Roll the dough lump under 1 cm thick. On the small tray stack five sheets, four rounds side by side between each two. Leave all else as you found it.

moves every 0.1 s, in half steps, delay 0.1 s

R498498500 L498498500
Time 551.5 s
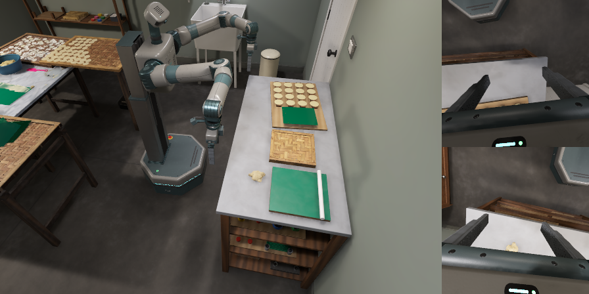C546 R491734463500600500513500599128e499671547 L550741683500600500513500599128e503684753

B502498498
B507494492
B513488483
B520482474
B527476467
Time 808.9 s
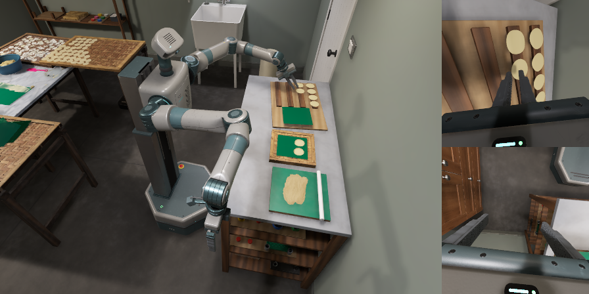C546 R496734361500600500526500597128e515669444 L633766650559580494580440492017e514704687

hold
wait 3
L497496495
hold
hold
hold
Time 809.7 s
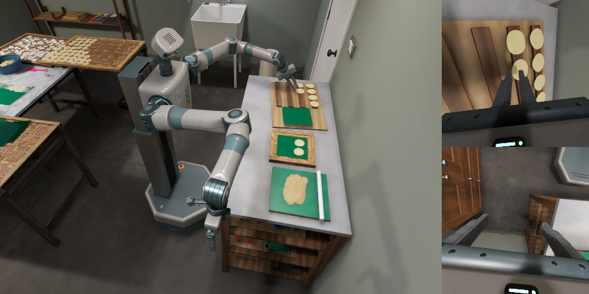C546 R496734361500600500526500597128e515669444 L633766649560580494580440492017e514704686

hold
L500512498
L502526498
L502532498500498500500
L503526496
L505516497
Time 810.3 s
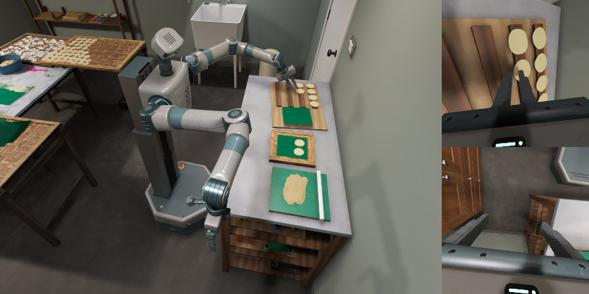C546 R496734361500600500526500597128e515669444 L634770649559580494580440492017e515705686

L508506497
L514502498
L516500498500500500496
L512496498
L506494497
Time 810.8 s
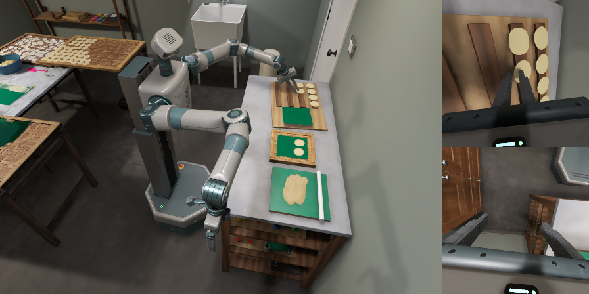C546 R496734361500600500526500597128e515669444 L636772649559580494580440492013e518706684

L500488498500500498497
L498486500
L496488499500500500497
hold
L498496500500500500497
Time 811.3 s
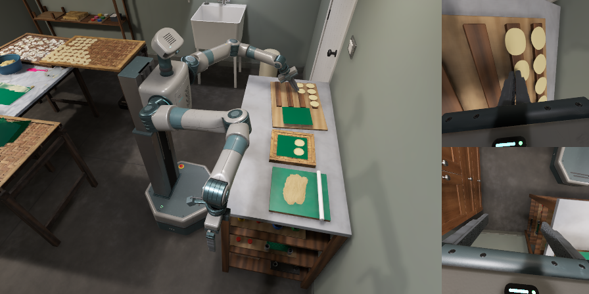C546 R496734361500600500526500597128e515669444 L637771649560580494580440492003e518706684

hold
hold
hold
hold
L498498500500500500506
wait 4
L498482500
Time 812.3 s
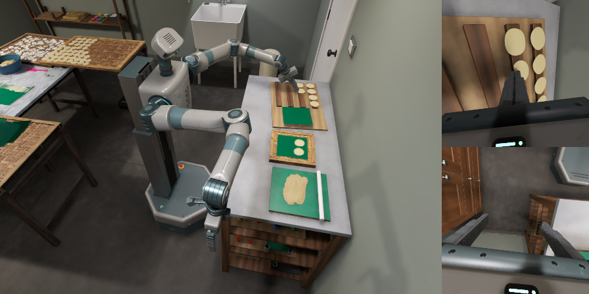C546 R496734361500600500526500597128e515669444 L637771649560580494580440492002e518706684

L496460499e504486499
L495424493e504470501
L493398479
L484406443500504500500
L475432406500508500500
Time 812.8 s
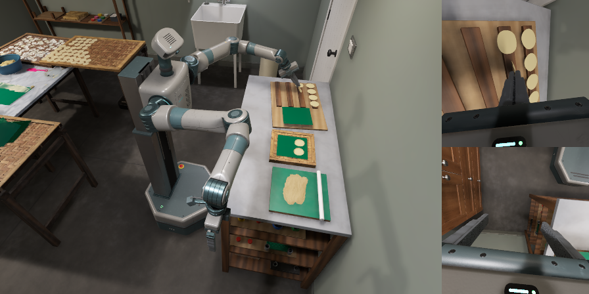C546 R496734362500600500526500597128e515669444 L636757646560580494579440492002e517701684

L469464375500512498500
L467482362500512498500
L464492356498512498500
L464496356498512498500
L462498355498512498500e542502461
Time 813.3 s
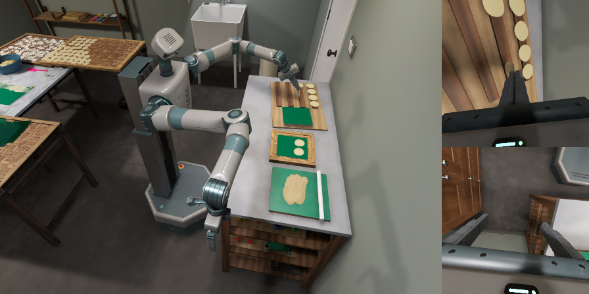C546 R496734361500600500526500597128e515669444 L630753619560579489578439486002e523701680

L463498358498512498500
L461498357498512498500
L462496355498514498500
L462498355500514498500
L463498358500514498500
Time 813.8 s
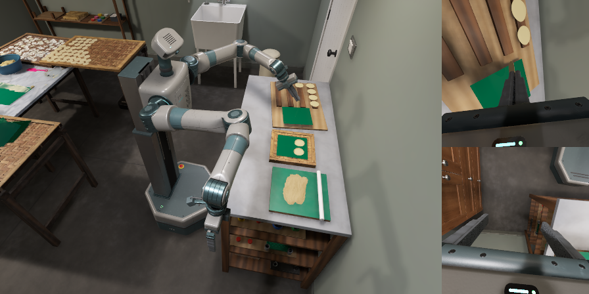C546 R496734361500600500526500597128e515669444 L622753589560578483575437479002e532702670

L463498358498512498500
L463496358498512498500e555510421
L463496358498512498500e557506413
L462496355498512498500e555502409
L461498357498512498500
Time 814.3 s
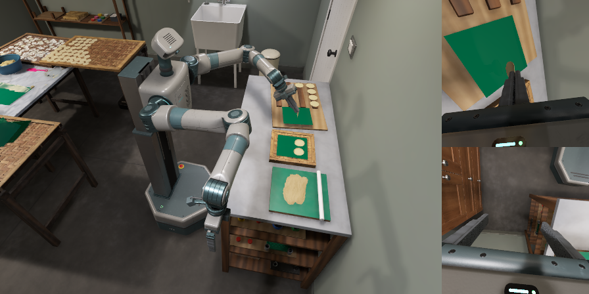C546 R496734361500600500526500597128e515669444 L615753559560577477572436473002e544704654

L463498358498512498500
L463498358498512498500
L463498358499512496500
L461498357499512496500
L461498357499512496500
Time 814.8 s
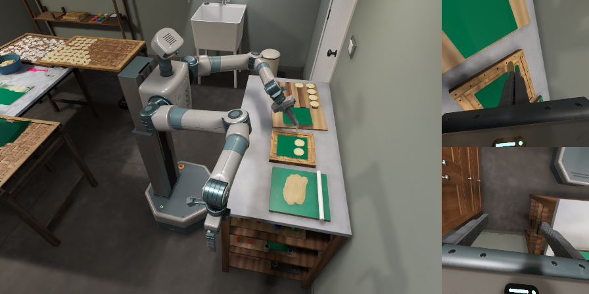C546 R496734361500600500526500597128e515669444 L608753532559576472569435469002e551706637

L461498359498512498500e528502383
L463500363500512498500
L460512379498512498500
L457530403498510498500
L448544452
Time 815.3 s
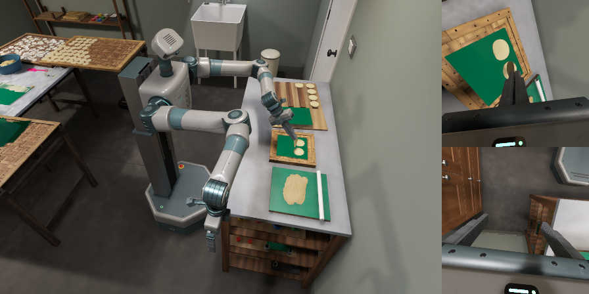C546 R496734361500600500526500597128e515670444 L600755502558575467565434463002e557708610

L440548496
L438546524500502500500
L443546532
L456544528
L467540522
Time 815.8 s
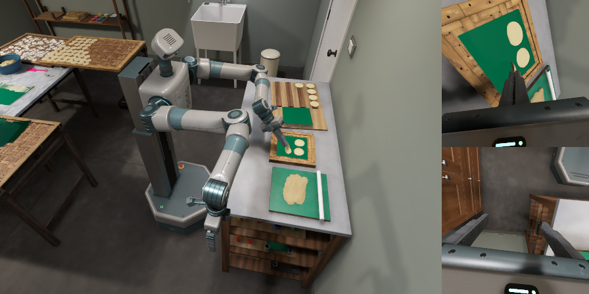C546 R496734361500600500526500597128e515669444 L589764503557574466564433462002e556714611

L480526513
L489512509500500500512
hold
hold
hold
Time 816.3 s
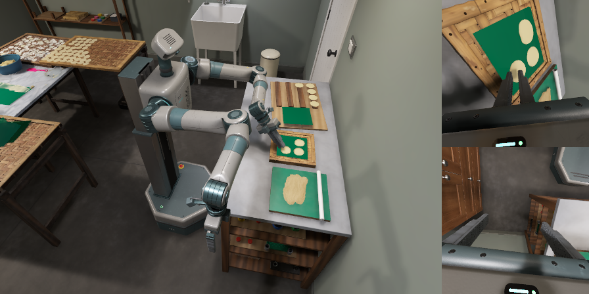C546 R496734361500600500526500597128e515670444 L586768505557575466564433462014e555718613

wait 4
L500498502
hold
L499498504
hold
hold
hold
L493482505
L488466514
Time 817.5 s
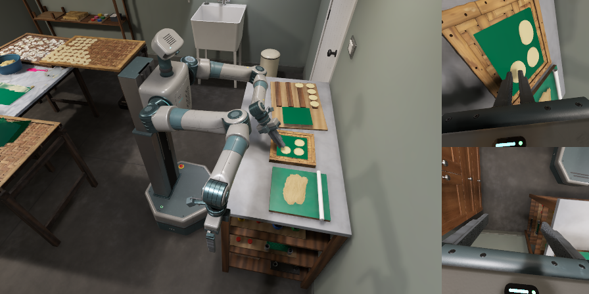C546 R496734361500600500526500597128e515670444 L586768506557575466564433462014e555717613

L490446545500496500500
L499442581500494500500e494460570
L518456620500492502500
L534476648502490502500
L544494664502488502500
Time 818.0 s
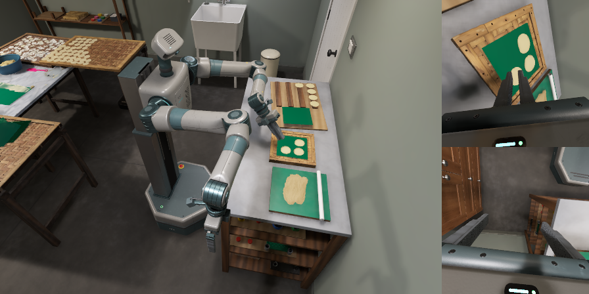C546 R496734361500600500526500597128e515669444 L587759519558575468566434464014e553711629

L549498666502486502500
L551500669500486502500
L549500668500486502500e433482632
L549500668502486502500e431478622
L549500668502486502500e428478609
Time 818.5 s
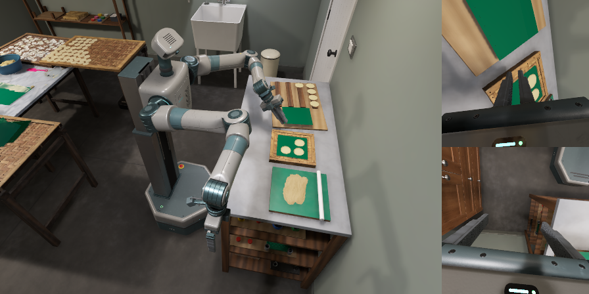C546 R496734361500600500526500597128e515669444 L596759550559576473569435469014e544709653

L549500668502488502500e425478601
L549502668502488502500
L549500668502486502500
L549500666502486502500
L549498666502486502500
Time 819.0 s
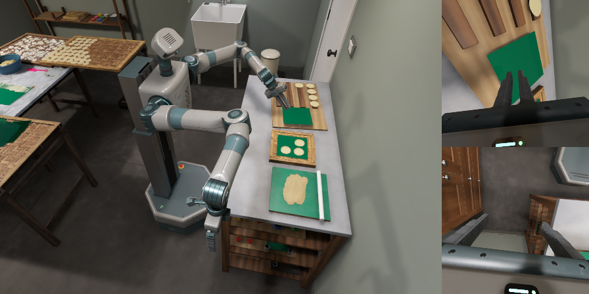C546 R496734361500600500526500597128e515669444 L608760589560577480574437476014e524704678

L549500666500486502500
L549498668500486502500
L549500668502486502500
L549498668502486502500
L549498666502486502500e473488520
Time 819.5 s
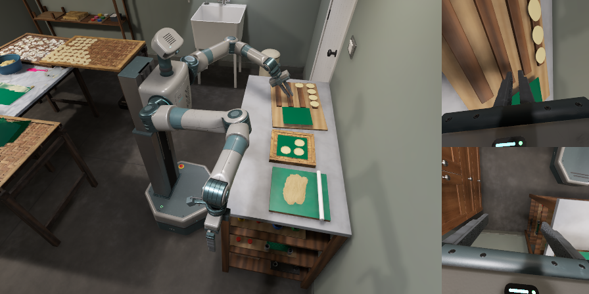C546 R496734361500600500526500597128e515669444 L619760624560579486577438483014e512702688

L549498666502486500500e482488514
L549498666502486500503
L547504658502488500500
L545512642502488502500
L538524602
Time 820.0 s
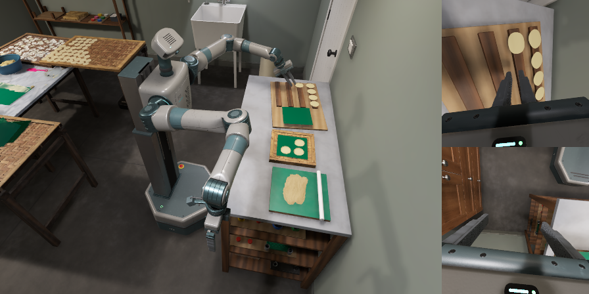C546 R496734361500600500526500597128e515669444 L630761658560580492579440490017e509701690

L528532558
L515526522
hold
L500500500
hold
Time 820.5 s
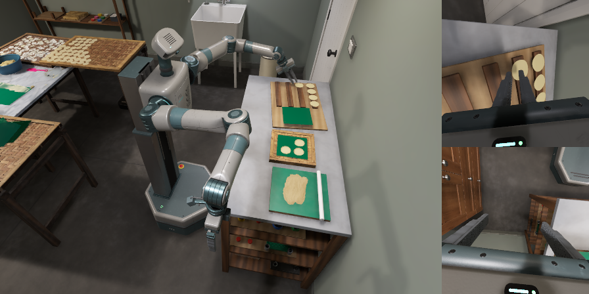C546 R497734361500600500526500597128e515670444 L635766668559580494580440492017e512702689

hold
hold
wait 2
L497496495
L497496494
hold
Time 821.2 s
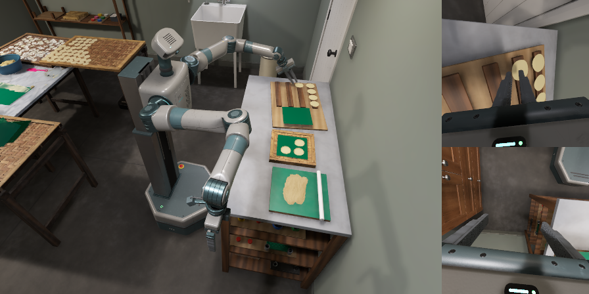C546 R496734361500600500526500597128e515670444 L635766668559580494580440492017e512702688

hold
hold
L498512498
L500526498
L502532498
L502526498
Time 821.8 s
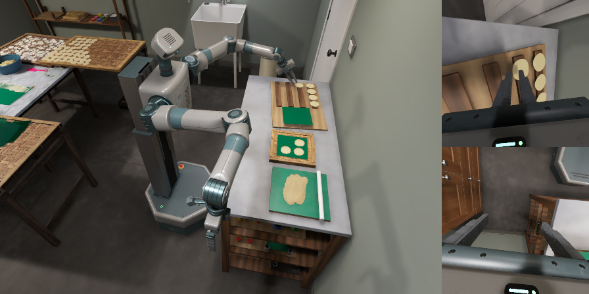C546 R496734361500600500526500597128e515670444 L635768667559580494580440492017e512703688

L506514497
L508506497
L512500498
L515498496500500498496
L512496498
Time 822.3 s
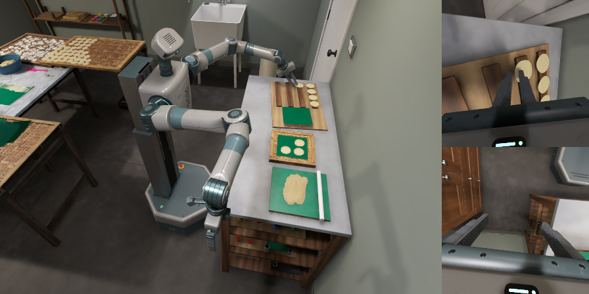C546 R496734361500600500526500597128e515669444 L638772667559580494580440492014e514705686

L506492497500498500497
L500488498
L498486498500500500497
hold
L498494500500500500497
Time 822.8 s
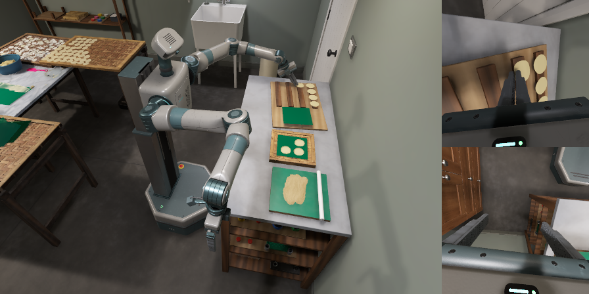C546 R496734361500600500526500597128e515669444 L639771667559580494580440492004e515705686

hold
hold
L496480497
L496458497
L495422491500500498506
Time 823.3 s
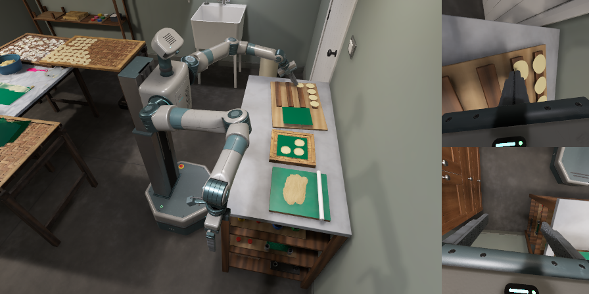C546 R496734362500600500526500597128e515669444 L639769667559580494580440492002e515704686

L493398479e502468502
L486406443500504498500e502472500
L477430406500508498500e504476499
L469464376500512498500
L467482362498512498500
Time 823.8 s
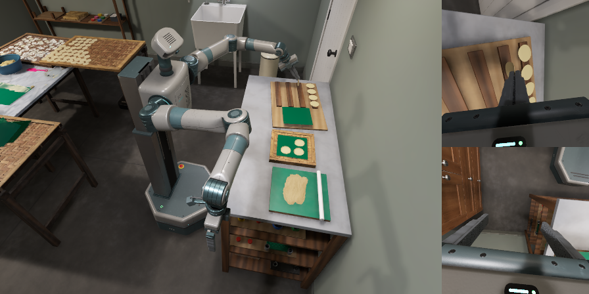C546 R496734361500600500526500597128e515669444 L636753654560579493579439489002e514699687

L466494356498514498500
L464496356498512498500
L464498356498512498500
L464498354498512500500
L464498356498514500500e543502464
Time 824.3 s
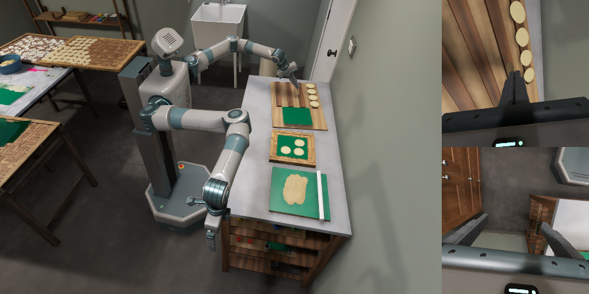C546 R496734361500600500526500597128e515669444 L629753625561578487577438483002e519700683

L464498354498514498500
L464496356498512498500
L464496356498512498500
L466496356498512498500
L466498356498512498500e557504439
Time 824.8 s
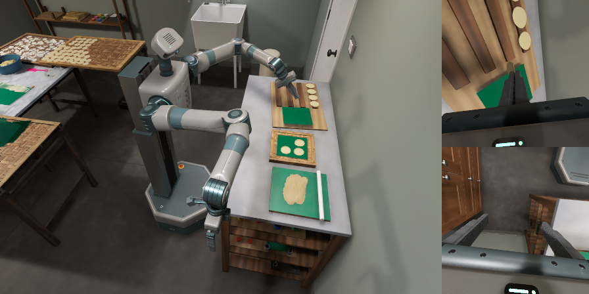C546 R496734361500600500526500597128e515669444 L622753595560577481574437477002e528701674

L464498356498512498500e560506430
L463498358500514498500e559506427
L463496358500514498500e560508419
L463498358498514498500e559512413
L464498356498512498500e557512409
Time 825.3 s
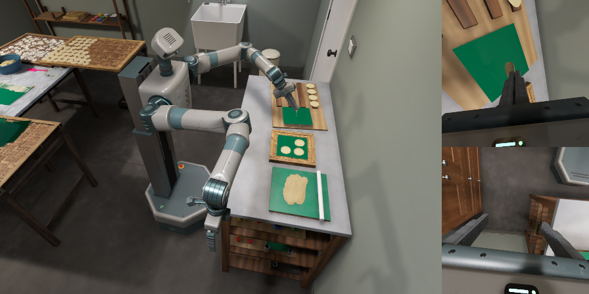C546 R496734361500600500526500597128e515669444 L615753565559577475571436471002e540702660

L464498356498512498500e556512401
L463496358499512496500e553508398
L463498358499512496500
L465496358499512496500
L465500362498512498500
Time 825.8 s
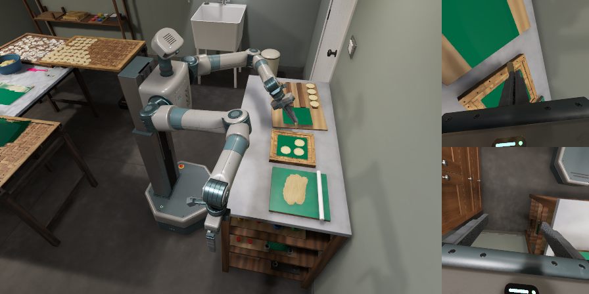C546 R496734361500600500526500597128e515669444 L608753535559575470567434466002e551704639

L463514378498510498500
L457530403500508498500
L446544452500506498500
L440548496e496532499
L440548524e490526527
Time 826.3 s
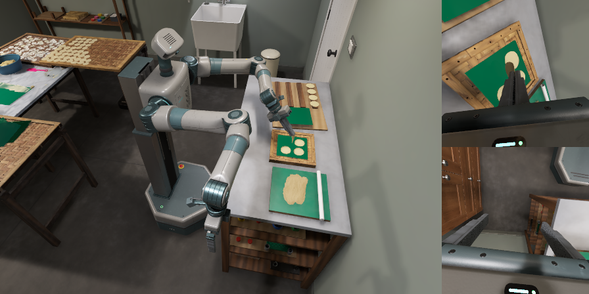C546 R496734361500600500526500597128e515669444 L600758517558574467564433462002e554708625

L445548533e488528531
L456544528
L465538519
L478526511
L489512507500500500512
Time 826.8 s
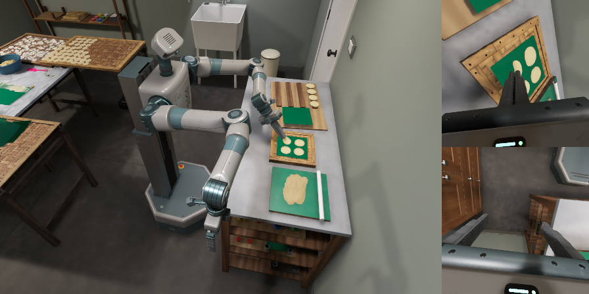C546 R496734361500600500526500597128e515669444 L590768523558574466564433462002e552714630

hold
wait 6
L499498504
hold
hold
hold
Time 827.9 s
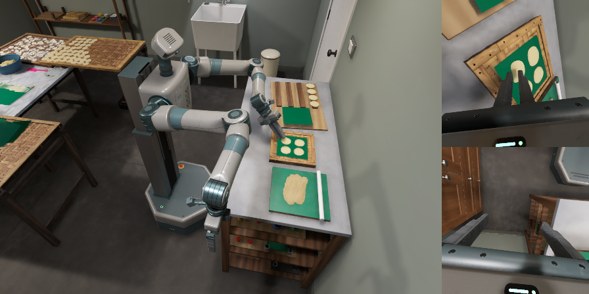C546 R496734361500600500526500597128e515669444 L590768523558574466564433462014e552715631

hold
L493484505
L488468511500498502504
L489450523497490504500
L495442538495480509509
L509452550492462515500
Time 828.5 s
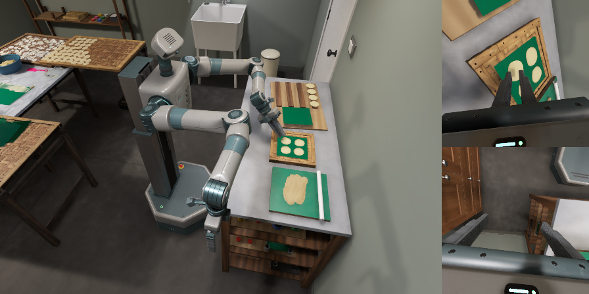C546 R496734361500600500526500597128e515669444 L589765525558575467565434463018e552713632

L526468558489448521509
L538486562488438525500
L541492564488434527509
L543494565486432528500
L541496566486432526508e503492494
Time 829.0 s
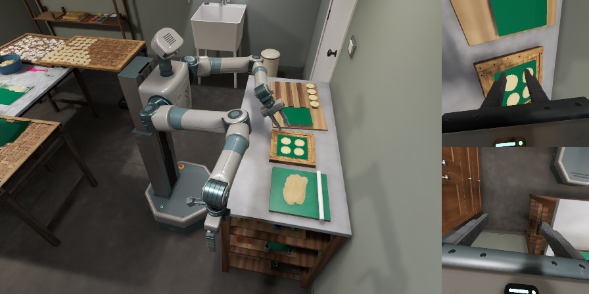C546 R496734361500600500526500597128e515669444 L594758536555581481582443494045e552710633

L541496566486434526500
L540494564486434526509
L540494564486434526500
L540494562488432527509
L540496562488432527500
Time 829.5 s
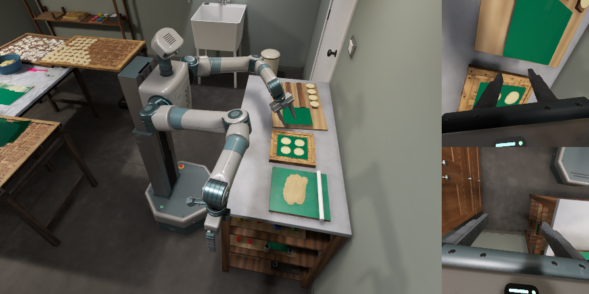C546 R496734361500600500526500597128e515669444 L604758550542591498582463544070e552708633

L538494562488432527509
L538494560486434526500
L538494560486434526508
L538492558486434526500
L536494558486434526509
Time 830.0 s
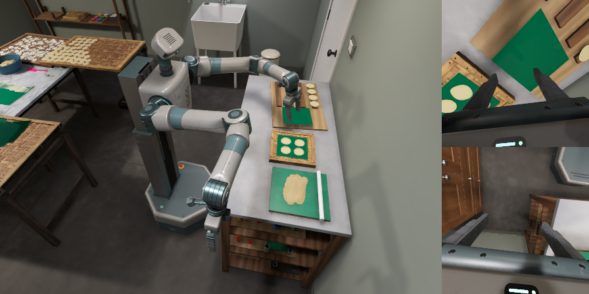C546 R496734361500600500526500597128e515669444 L612757563521598505556484581088e553708630

L535496553486434524500
L532504549488436525503
L526518542491446521500e506500475
L522532533494460515500e505502478
L513542524
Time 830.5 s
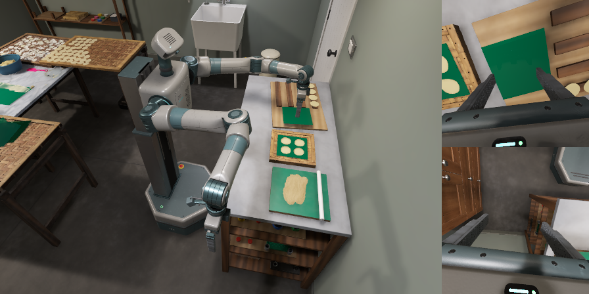C546 R496734361500600500526500597128e515669444 L619757572503600501520498598100e554707627

L506542513498490502500
L501530506
hold
hold
hold
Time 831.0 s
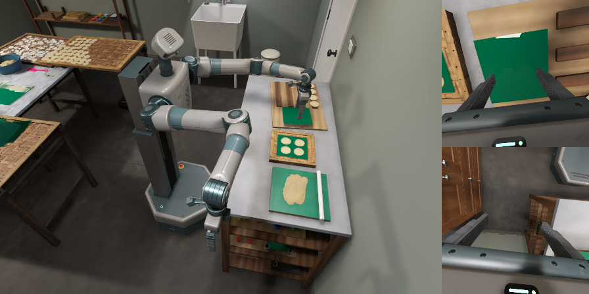C546 R496734361500600500526500597128e515669444 L621765575499600500510500600100e554709626

hold
L498508502
L498518502
L498524502
L498520502
L498514500
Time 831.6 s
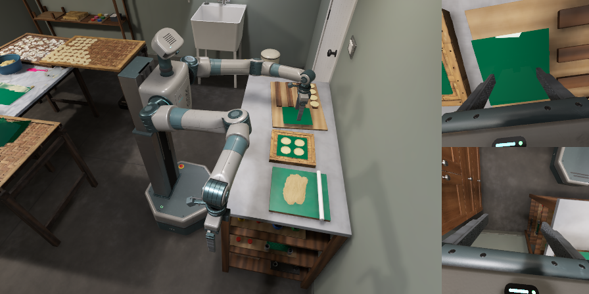C546 R496734361500600500526500597128e515669444 L621768575500600500510500600100e554711626

L498508500
hold
hold
hold
L498508500500500500490
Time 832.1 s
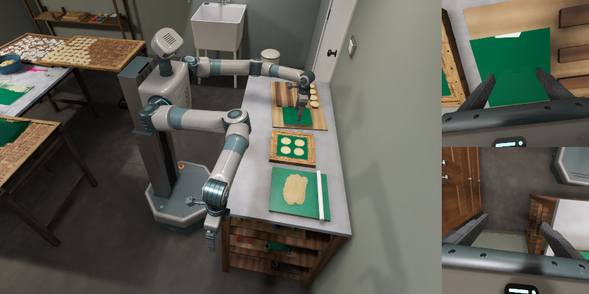C546 R496734361500600500526500597128e515669444 L621769575500600500510500600100e554711626

L498508500500500500490
L498508500500500500503
L498508502
L498506502500500502497
L498500502
